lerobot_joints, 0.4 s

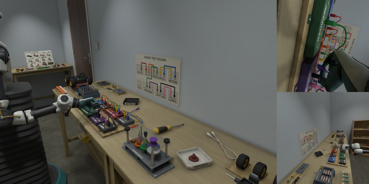R joints -9 24 105 -23 -29 -21, 480 -421 62, 52 -73 -45, 84 54 8, 0, tips 17 35 106, 19 56 108, 7 45 63, -11 44 55, -22 42 51. Torso joints 341. Base. Camera 84 -1446 533, 53 79 -31, 82 -57 -3
{"j1.pos": -9.3, "j2.pos": 24.0, "j3.pos": 104.8, "j4.pos": -22.5, "j5.pos": -29.2, "j6.pos": -20.7, "grip.pos": 0, "thumb_x.pos": 17.2, "thumb_y.pos": 35.3, "thumb_z.pos": 105.5, "index_x.pos": 18.6, "index_y.pos": 55.9, "index_z.pos": 107.6, "middle_x.pos": 6.6, "middle_y.pos": 45.5, "middle_z.pos": 62.7, "ring_x.pos": -10.8, "ring_y.pos": 43.7, "ring_z.pos": 55.3, "little_x.pos": -22.5, "little_y.pos": 41.6, "little_z.pos": 50.5, "t1.pos": 340.6, "forward.pos": 0.0, "left.pos": 0.0, "turn_left.pos": 0.0}

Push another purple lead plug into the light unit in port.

{"j1.pos": -9.0, "j2.pos": 23.6, "j3.pos": 104.5, "j4.pos": -22.5, "j5.pos": -29.2, "j6.pos": -21.1, "grip.pos": 0, "thumb_x.pos": 21.1, "thumb_y.pos": 58.2, "thumb_z.pos": 91.6, "index_x.pos": 24.6, "index_y.pos": 33.9, "index_z.pos": 88.7, "middle_x.pos": 6.6, "middle_y.pos": 45.5, "middle_z.pos": 62.8, "ring_x.pos": -10.9, "ring_y.pos": 43.9, "ring_z.pos": 55.1, "little_x.pos": -22.0, "little_y.pos": 41.5, "little_z.pos": 50.6, "t1.pos": 340.5, "forward.pos": 0.1, "left.pos": 0.0, "turn_left.pos": 0.0}
